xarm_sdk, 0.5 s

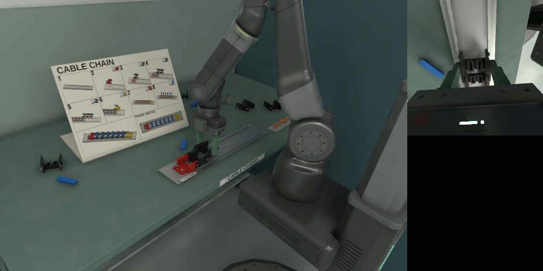R 343 101 42, -5 0 -100, -99 -10 5, 56. Base. Camera -262 686 593, 63 -59 -52, -65 -76 8
arm.set_servo_cartesian([343.4, 100.9, 42.3, 177.1, 0.2, -84.4])
arm.set_gripper_position(431)
base.move(0.0, 0.0, 0.0)

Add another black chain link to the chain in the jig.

arm.set_servo_cartesian([343.9, 101.4, 32.7, 177.1, 0.2, -84.4])
arm.set_gripper_position(356)
base.move(-0.2, 0.1, 0.0)
